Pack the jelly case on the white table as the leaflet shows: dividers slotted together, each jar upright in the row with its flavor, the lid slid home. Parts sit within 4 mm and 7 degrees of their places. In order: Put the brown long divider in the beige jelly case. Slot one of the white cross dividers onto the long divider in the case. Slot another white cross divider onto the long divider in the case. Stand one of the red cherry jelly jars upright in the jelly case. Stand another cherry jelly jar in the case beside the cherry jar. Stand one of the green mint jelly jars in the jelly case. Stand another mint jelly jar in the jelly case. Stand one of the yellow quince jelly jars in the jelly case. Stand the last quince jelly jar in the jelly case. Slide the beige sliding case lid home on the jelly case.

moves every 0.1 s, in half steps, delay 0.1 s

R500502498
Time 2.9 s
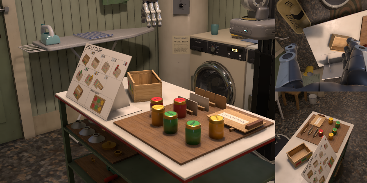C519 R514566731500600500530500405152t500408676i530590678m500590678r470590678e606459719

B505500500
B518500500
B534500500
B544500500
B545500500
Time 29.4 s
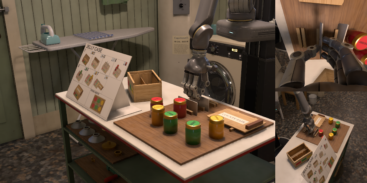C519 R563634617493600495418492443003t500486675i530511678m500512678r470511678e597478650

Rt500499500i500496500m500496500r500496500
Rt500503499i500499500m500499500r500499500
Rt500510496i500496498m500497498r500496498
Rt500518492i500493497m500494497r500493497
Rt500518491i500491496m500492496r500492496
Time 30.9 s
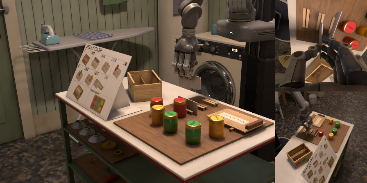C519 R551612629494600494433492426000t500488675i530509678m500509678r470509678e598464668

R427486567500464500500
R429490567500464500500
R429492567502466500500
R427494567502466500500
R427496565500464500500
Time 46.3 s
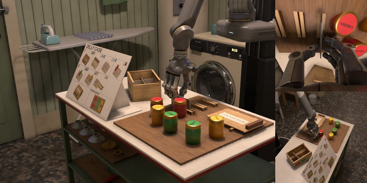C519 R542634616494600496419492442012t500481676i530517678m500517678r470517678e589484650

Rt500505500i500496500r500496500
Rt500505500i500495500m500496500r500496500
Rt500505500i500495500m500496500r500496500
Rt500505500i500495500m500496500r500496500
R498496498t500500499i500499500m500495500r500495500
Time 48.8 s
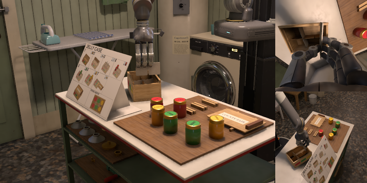C519 R505606661500600492508492401000t500489676i530510678m500510678r470510678e572470691

R485514513500490500500
R494512506
R500508498
hold
hold
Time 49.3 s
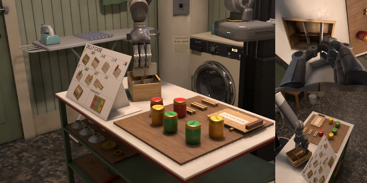C519 R502608664501600493517493402000t500489676i530510678m500510678r470510678e569472693

hold
hold
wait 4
R502502496
hold
R500502498500498500500
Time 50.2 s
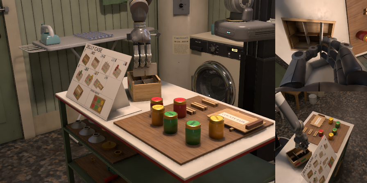C519 R502608664501600493517493402000t500489676i530510678m500510678r470510678e569472693

hold
hold
hold
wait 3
R498510504498502502500
R494520508496504502500
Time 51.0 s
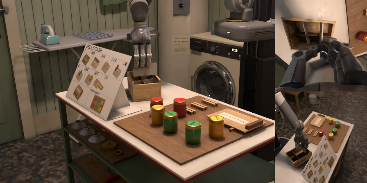C519 R502608664501600493518493402000t500489676i530510678m500510678r470510678e569472693

R494532508496504502500
R496542504
R500548500
R500550498
R500558498
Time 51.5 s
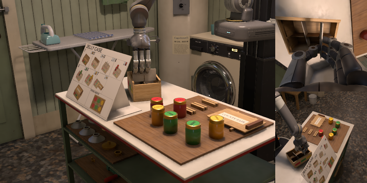C519 R501617666499600490516490402000t500489676i530510678m500510678r470510678e565476695

R500564500
R500560498
R500550498
R500534498
R500522498
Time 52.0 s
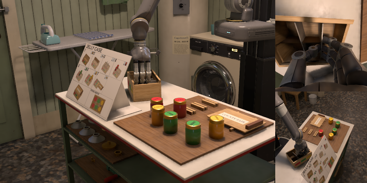C519 R501632666500600490516490402000t500489676i530510678m500510678r470510678e557485693

R500510498
Rt500517491i500491497r500489495
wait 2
Rt500509496i500496498m500495498r500495498
Rt500500501i500500499m500499500r500500501
Rt500499500i500501500m500502500r500502500
Rt500497500i500503500m500503500r500503500
Rt500496499i500504500m500504500r500504499
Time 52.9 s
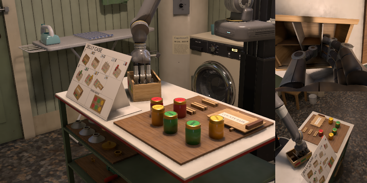C519 R501635666499599490516490402000t500488676i530511677m500511678r470511679e556487693

Rt500494500i500506500m500505500r500505500
Rt500494500i500504500
Rt500496500
Rt500498500
hold
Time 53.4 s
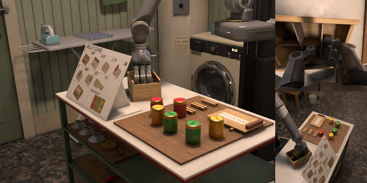C519 R501635666499599490516490402011t500482676i530516677m500516678r470517678e556487693

R500496498
R500484498
R500464498
R500442498e525462519
R502434498e529458519
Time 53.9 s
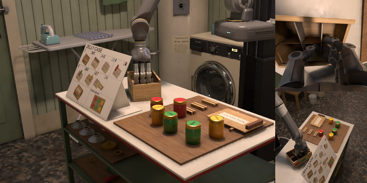C519 R501630666499599490516490402012t500481676i530516678m500517678r470517678e558484693

R502440498e525464521
R500456498e517474521
R500472496e509486518
R500486496e503494516
hold
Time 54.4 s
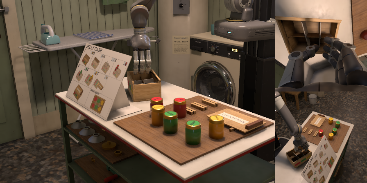C519 R501616666499599490516490402012t500481676i530516678m500517678r470517678e565475695

hold
hold
Rt500496502i500506503m500504502r500506502
Rt500479507i500528506m500521506r500521505
Rt500456507i500560504m500546506r500572500
Rt500438501i500585489m500563500r500584490
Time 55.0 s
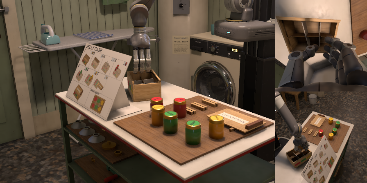C519 R501615666499599490516490402021t500477678i530524680m500522680r470523680e566475695

Rt500444496i500573481m500551496r500581476
Rm500534493r500541481
Rt500481494i500520488
Rt500489495i500515489r500512490
Rt500494497i500512491r500510492
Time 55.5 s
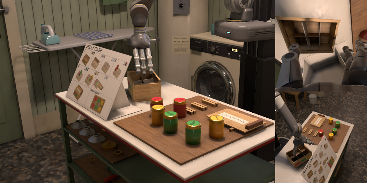C519 R501615666499599490516490402152t500413679i530613666m500588679r470615665e566475695

R502502492t500505499m500492500
R509504482t500511500m500488500
R518506465t500511500
R529508445502502500500t500509499m500490499
R539508430t500507499m500490499
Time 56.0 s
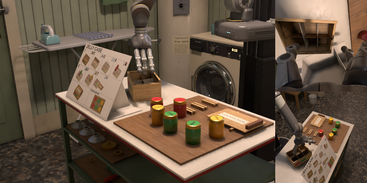C519 R503615663499599490516490402137t500418677i530624658m500579679r470625657e566475693

R546510416504500500500t500507499m500489499
R548510412504500500500t500507500m500488500
R548512410t500507500m500487500
R548512412502500500500t500507500m500487501
R550510412504500498500t500508500m500487500
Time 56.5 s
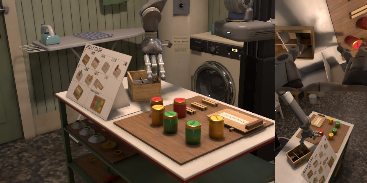C519 R515617640499600492514493401112t500427676i530624658m500562678r470625656e572476679

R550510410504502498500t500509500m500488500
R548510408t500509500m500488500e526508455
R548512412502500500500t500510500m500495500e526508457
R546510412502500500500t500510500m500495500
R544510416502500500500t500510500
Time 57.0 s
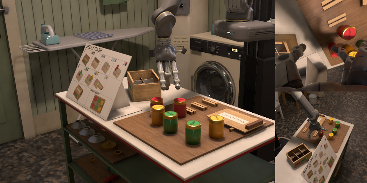C519 R529620616500600496513496401084t500438676i530624658m500545678r470625656e579480663

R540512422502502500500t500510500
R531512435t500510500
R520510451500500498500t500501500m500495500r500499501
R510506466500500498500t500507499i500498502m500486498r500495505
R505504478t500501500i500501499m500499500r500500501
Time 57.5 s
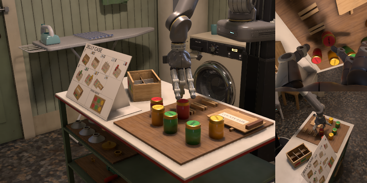C519 R540621596499600498513498401068t500451676i530624658m500543678r470625657e584485652

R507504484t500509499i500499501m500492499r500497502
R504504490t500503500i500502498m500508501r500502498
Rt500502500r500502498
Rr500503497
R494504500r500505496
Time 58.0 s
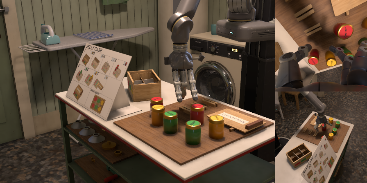C519 R542622593500600498512498401060t500456676i530623659m500539678r470620661e585487650

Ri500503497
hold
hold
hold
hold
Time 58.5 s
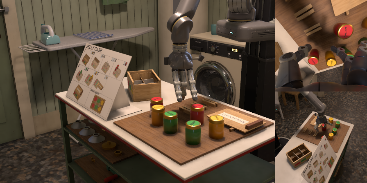C519 R541622593500600498512498401063t500456676i530622659m500542678r470623659e584487650

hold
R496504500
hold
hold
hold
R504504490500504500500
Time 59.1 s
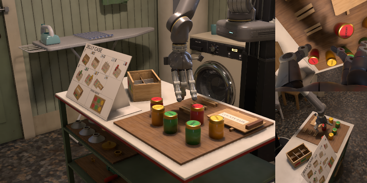C519 R541622593500600498512498401063t500456676i530622659m500542678r470623658e584487651

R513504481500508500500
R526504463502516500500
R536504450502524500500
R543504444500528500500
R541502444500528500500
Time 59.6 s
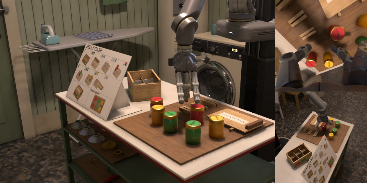C519 R547622586500600499500499400063t500456676i530622659m500542678r470623658e589489646

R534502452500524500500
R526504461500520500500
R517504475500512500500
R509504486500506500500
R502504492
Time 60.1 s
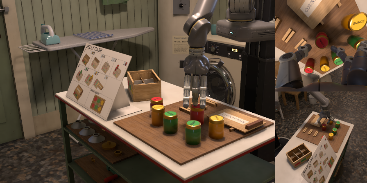C519 R555622574499600499479499402063t500456676i530622659m500542678r470623658e596492639

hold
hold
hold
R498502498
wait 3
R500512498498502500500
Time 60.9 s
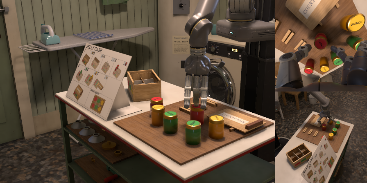C519 R556622573499600499478499402063t500456676i530622659m500542678r470623658e596492639

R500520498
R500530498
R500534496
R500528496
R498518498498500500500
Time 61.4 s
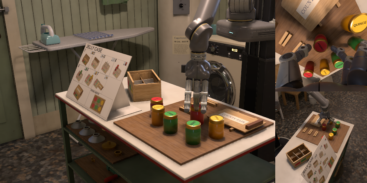C519 R556627573499600498477498403063t500456676i530622659m500542678r470623658e595495637

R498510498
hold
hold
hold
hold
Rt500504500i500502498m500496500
